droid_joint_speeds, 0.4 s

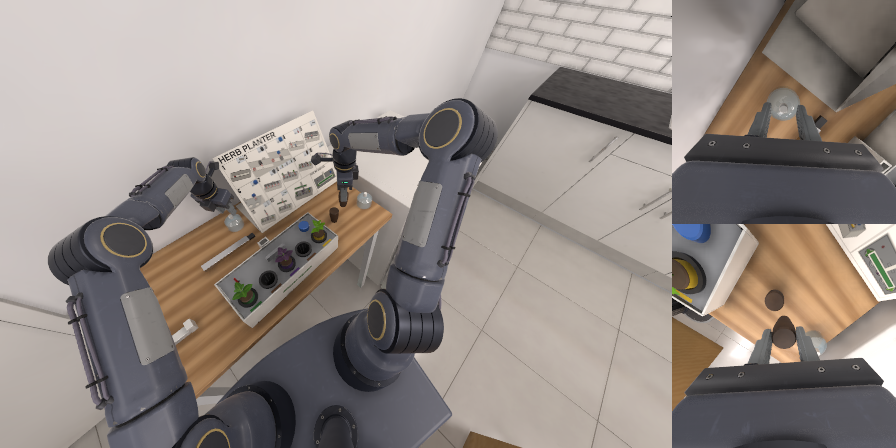R joints 26 32 20 87 -35 63 -54, 501 -339 136, 0 0 -100, 88 -47 0, 34. L joints -11 67 6 46 -22 62 -22, 677 40 88, 15 -14 -98, -68 -73 0, 36. Torso joints 506. Base. Camera 37 -38 710, 51 -30 -81, -50 -86 0

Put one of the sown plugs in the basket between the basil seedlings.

[-0.39, -0.20, 0.10, 0.09, 0.09, 0.28, 0.39, 0.74, 0.00, 0.00, 0.00, 0.00, 0.00, 0.00, 0.00, 0.67, 0.000, 0.000, 0.000, 0.000]
